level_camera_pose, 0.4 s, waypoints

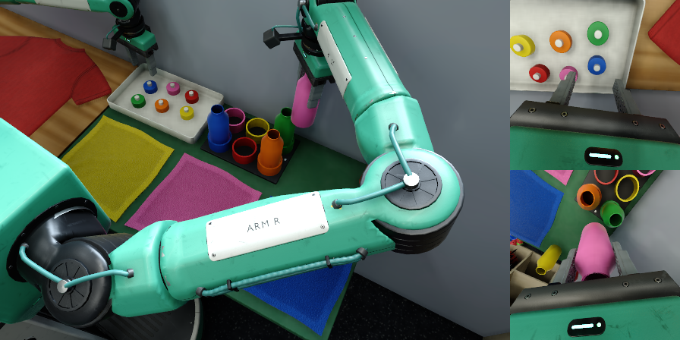R 133 568 540, -1 100 -2, -29 1 96, 54. L -295 736 785, 0 100 0, -83 0 56, 60. Base. Camera 841, 3 86 51, 100 -4 0
R533642385499600498471501596054 L426684446500600500417500556060 B500500500

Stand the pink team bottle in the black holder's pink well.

R500643405499600498471501596050
